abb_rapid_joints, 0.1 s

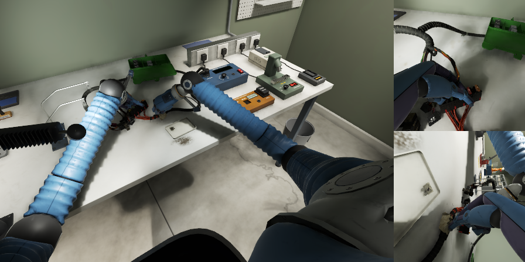R joints 26 39 -21 103 67 -66 -75, 758 -287 35, 58 -1 -82, 1 100 0, 0, tips 17 36 143, 15 47 143, 6 37 79, -9 33 64. L joints 48 0 -45 76 16 -74 95, 857 -209 42, 11 -64 -76, -83 -48 28, 11, tips 17 -21 145, 15 -58 142, 6 -36 72, -9 -34 62. Torso joints 438. Camera 68 -47 637, 59 -37 -72, -53 -85 0
T_ROB_R: MoveAbsJ [26.4,38.7,-21.2,103.4,67.5,-66.2,-75.4], vmax, fine, tool0;
T_ROB_R: g_MoveTo 0.0;
T_ROB_R: Set_thumb [16.7,35.6,143.5];
T_ROB_R: Set_index [15.1,46.8,142.8];
T_ROB_R: Set_middle [6.0,36.6,79.0];
T_ROB_R: Set_ring [-8.9,32.8,64.2];
T_ROB_L: MoveAbsJ [47.5,-0.4,-45.4,75.9,16.3,-73.9,94.6], vmax, fine, tool0;
T_ROB_L: g_MoveTo 10.9;
T_ROB_L: Set_thumb [16.5,-20.8,144.5];
T_ROB_L: Set_index [15.2,-57.6,142.3];
T_ROB_L: Set_middle [6.2,-35.8,72.1];
T_ROB_L: Set_ring [-8.6,-34.1,61.9];
Set_torso [437.8];

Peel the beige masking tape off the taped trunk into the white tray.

T_ROB_R: MoveAbsJ [25.7,39.1,-21.1,104.2,67.4,-66.1,-75.0], vmax, fine, tool0;
T_ROB_R: Set_thumb [15.7,37.6,141.5];
T_ROB_R: Set_index [15.1,42.8,140.8];
T_ROB_R: Set_middle [6.0,36.3,76.3];
T_ROB_R: Set_ring [-8.9,32.8,64.0];
T_ROB_L: MoveAbsJ [47.6,-0.4,-45.4,75.8,16.4,-73.8,94.5], vmax, fine, tool0;
T_ROB_L: g_MoveTo 0.3;
T_ROB_L: Set_thumb [15.2,-25.7,144.5];
T_ROB_L: Set_index [15.9,-51.4,140.2];
T_ROB_L: Set_middle [6.4,-35.3,70.5];
T_ROB_L: Set_ring [-8.6,-34.2,61.9];
